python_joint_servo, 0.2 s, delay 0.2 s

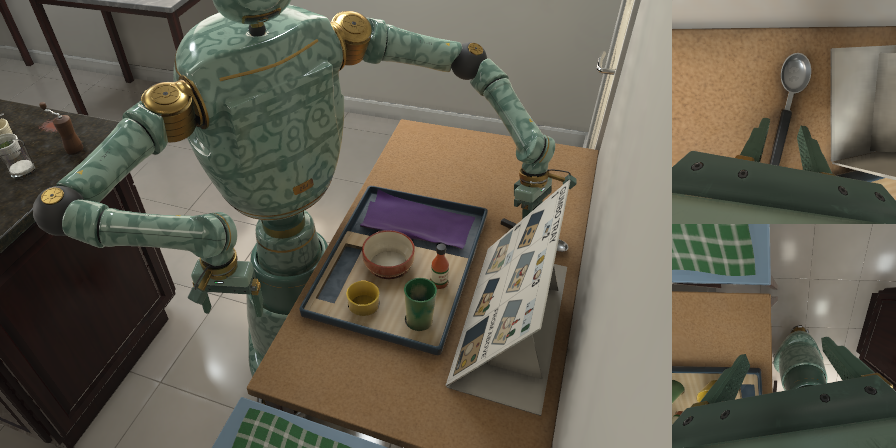R joints 79 72 -86 121 -131 101 -117, 375 -330 168, 0 -1 -100, -70 -71 0, 100. L joints 66 57 -85 70 102 -62 42, 524 434 37, 21 -10 -97, 21 -97 15, 40. Torso joints 405. Base. Camera 1173 -567 1111, -62 39 -68, 59 80 -8
right.servo_j([1.381, 1.249, -1.507, 2.114, -2.289, 1.757, -2.037])
right.gripper.move(0.100)
left.servo_j([1.150, 1.003, -1.491, 1.222, 1.787, -1.089, 0.732])
left.gripper.move(0.040)
torso.move(0.405)
base.move(0.000, 0.000, 0.000)

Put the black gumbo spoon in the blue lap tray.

right.servo_j([1.381, 1.247, -1.507, 2.113, -2.289, 1.758, -2.037])
left.servo_j([1.114, 0.960, -1.488, 1.158, 1.768, -1.043, 0.695])
left.gripper.move(0.010)
